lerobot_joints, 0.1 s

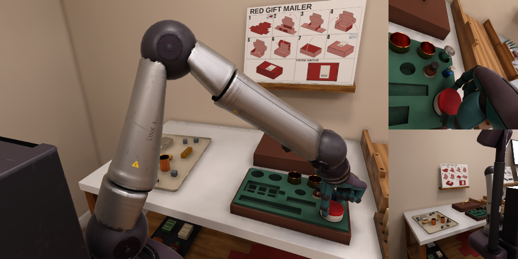R joints 31 26 -30 104 60 32 -71, 404 -386 70, 0 1 -100, 86 -51 0, 31, tips 15 15 124, 15 76 125, 6 45 62, -10 43 56, -22 41 51. Torso joints 569. Base. Camera -203 -313 521, 82 42 -39, 42 -90 -7
{"j1.pos": 30.8, "j2.pos": 25.6, "j3.pos": -30.3, "j4.pos": 104.0, "j5.pos": 59.8, "j6.pos": 31.5, "j7.pos": -70.5, "grip.pos": 32, "thumb_x.pos": 15.0, "thumb_y.pos": 14.7, "thumb_z.pos": 124.2, "index_x.pos": 14.9, "index_y.pos": 76.1, "index_z.pos": 125.4, "middle_x.pos": 6.1, "middle_y.pos": 45.1, "middle_z.pos": 62.3, "ring_x.pos": -10.0, "ring_y.pos": 43.1, "ring_z.pos": 56.0, "little_x.pos": -21.7, "little_y.pos": 41.5, "little_z.pos": 51.4, "t1.pos": 569.2, "forward.pos": 0.0, "left.pos": 0.0, "turn_left.pos": 0.0}

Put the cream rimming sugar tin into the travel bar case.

{"j1.pos": 32.3, "j2.pos": 26.7, "j3.pos": -28.5, "j4.pos": 104.8, "j5.pos": 62.7, "j6.pos": 30.0, "j7.pos": -73.7, "grip.pos": 16, "thumb_x.pos": 15.3, "thumb_y.pos": 27.3, "thumb_z.pos": 123.3, "index_x.pos": 16.2, "index_y.pos": 63.3, "index_z.pos": 123.5, "middle_x.pos": 6.1, "middle_y.pos": 44.3, "middle_z.pos": 62.9, "ring_x.pos": -10.4, "ring_y.pos": 42.5, "ring_z.pos": 56.1, "little_x.pos": -21.0, "little_y.pos": 40.6, "little_z.pos": 52.2, "t1.pos": 569.2, "forward.pos": -0.1, "left.pos": -0.1, "turn_left.pos": 0.0}
